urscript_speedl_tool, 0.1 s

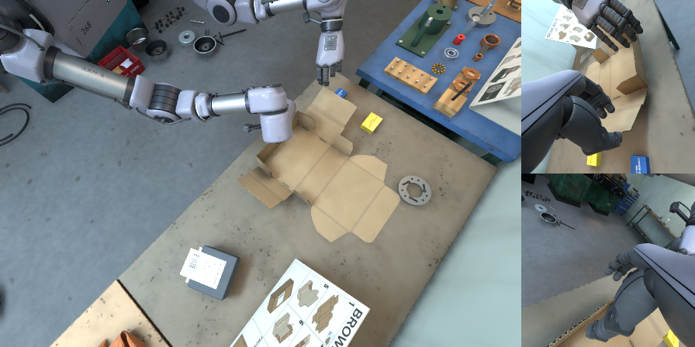R 20 680 440, 4 99 14, 13 -14 98, 80, tips 15 -1 124, 25 94 125, 5 94 125, -15 95 122, -37 90 109. L 188 652 595, 23 97 -7, 25 1 97, 30, tips 15 -24 124, 23 -69 125, 5 -69 125, -11 -40 66, -27 -37 59. Base. Camera 802, -5 93 35, 100 5 0

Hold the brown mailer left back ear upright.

speedl(in_tool([0.000, 0.000, 0.000, 0.00, 0.00, 0.00]), a=5) # right
rq_move(42) # right
set_thumb([0.000, 0.000, 0.000]) # right
set_index([0.000, 0.000, 0.000]) # right
set_middle([0.000, 0.000, 0.000]) # right
set_ring([0.000, 0.000, 0.000]) # right
set_little([0.000, 0.000, 0.000]) # right
speedl(in_tool([0.000, 0.000, 0.000, 0.00, 0.00, 0.00]), a=5) # left
rq_move(173) # left
set_thumb([0.000, 0.000, 0.000]) # left
set_index([0.000, 0.000, 0.000]) # left
set_middle([0.000, 0.000, 0.000]) # left
set_ring([0.000, 0.000, 0.000]) # left
set_little([0.000, 0.000, 0.000]) # left
set_base([0.101, 0.199, -0.55])
